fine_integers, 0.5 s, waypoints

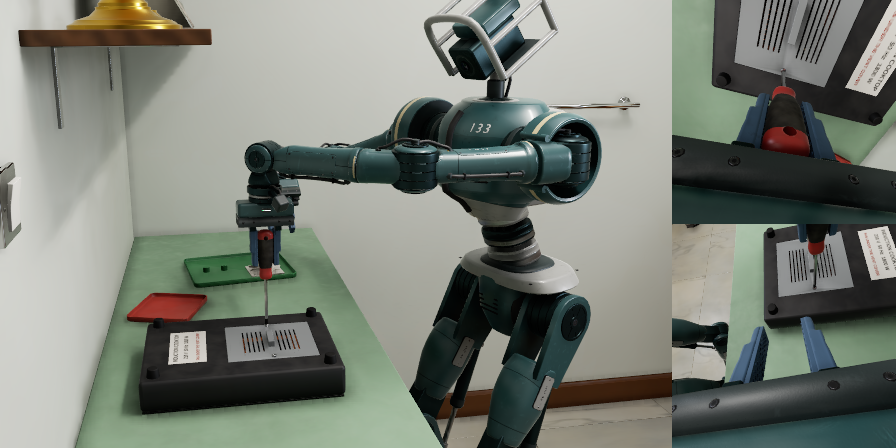R 446 -218 230, 20 74 -64, 97 -25 2, 36. L 553 -81 208, 2 0 -100, 95 -30 2, 31. Base. Camera 1179 1267 659, -49 -83 -25, -86 51 -1
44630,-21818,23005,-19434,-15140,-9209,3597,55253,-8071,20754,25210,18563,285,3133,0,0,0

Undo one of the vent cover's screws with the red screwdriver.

44666,-21813,22990,-19436,-15138,-9204,3597,55358,-7999,21547,27701,14775,308,37,0,2,1
